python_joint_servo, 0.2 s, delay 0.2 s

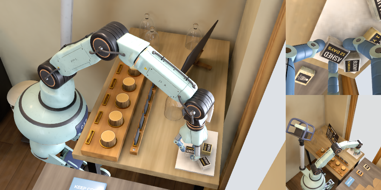R joints 20 31 71 4 67 -19, 546 -192 46, 0 0 -100, 100 -4 0, 34, tips 0 -24 146, 23 13 146, -23 12 146. Torso joints 149. Base. Camera 524 -864 1013, -16 67 -72, 97 23 0
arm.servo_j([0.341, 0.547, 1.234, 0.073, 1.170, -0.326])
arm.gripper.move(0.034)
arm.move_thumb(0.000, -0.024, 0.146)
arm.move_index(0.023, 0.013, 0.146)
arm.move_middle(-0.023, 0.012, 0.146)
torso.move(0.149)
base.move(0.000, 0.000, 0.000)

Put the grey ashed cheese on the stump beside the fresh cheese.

arm.servo_j([0.292, 0.344, 1.475, 0.059, 1.134, -0.468])
arm.gripper.move(0.020)
arm.move_thumb(0.000, -0.017, 0.143)
arm.move_index(0.012, 0.007, 0.142)
arm.move_middle(-0.012, 0.007, 0.142)
